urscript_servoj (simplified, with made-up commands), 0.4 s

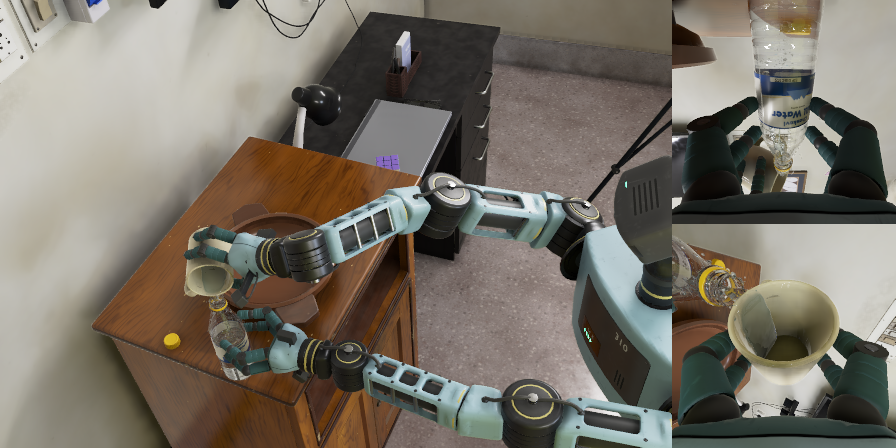R joints 115 14 -95 44 -135 81 -126, 737 -281 1203, 70 -59 -41, 44 -9 89, 68, tips 19 -42 131, 19 43 131, -19 42 131, -19 -42 131. L joints 89 -23 -95 21 -2 -7 6, 732 -218 1060, 81 -59 -3, 59 81 0, 49, tips 19 32 131, 19 -33 131, -19 -34 131, -19 33 131. Torso joints 597. Camera 650 611 2122, -11 -70 -71, -96 25 -10
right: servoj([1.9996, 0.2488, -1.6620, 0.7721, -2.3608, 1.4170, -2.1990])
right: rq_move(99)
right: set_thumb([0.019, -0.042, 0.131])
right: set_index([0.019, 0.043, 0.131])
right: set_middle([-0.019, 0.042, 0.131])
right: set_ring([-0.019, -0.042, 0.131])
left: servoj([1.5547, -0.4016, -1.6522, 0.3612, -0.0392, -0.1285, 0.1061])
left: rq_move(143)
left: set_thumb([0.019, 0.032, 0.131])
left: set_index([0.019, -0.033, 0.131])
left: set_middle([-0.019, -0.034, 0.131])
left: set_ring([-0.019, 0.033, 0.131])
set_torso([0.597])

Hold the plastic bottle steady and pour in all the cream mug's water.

right: servoj([2.0085, 0.2595, -1.7033, 0.8253, -2.3975, 1.3947, -2.2578])
right: rq_move(132)
right: set_thumb([0.019, -0.020, 0.127])
right: set_index([0.019, 0.007, 0.124])
right: set_middle([-0.019, 0.008, 0.124])
right: set_ring([-0.019, -0.008, 0.124])
left: servoj([1.5558, -0.3953, -1.6536, 0.3739, -0.0369, -0.1343, 0.1057])
left: rq_move(177)
left: set_thumb([0.019, 0.027, 0.130])
left: set_index([0.019, -0.026, 0.130])
left: set_middle([-0.019, -0.027, 0.130])
left: set_ring([-0.019, 0.026, 0.130])
